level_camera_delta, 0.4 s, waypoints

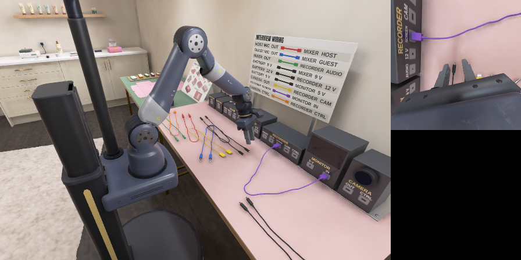R 259 523 793, 25 95 -20, -63 0 -77, 32. Base. Camera 1429, -1 51 86, 100 1 0

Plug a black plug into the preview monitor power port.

R461526505491539492500
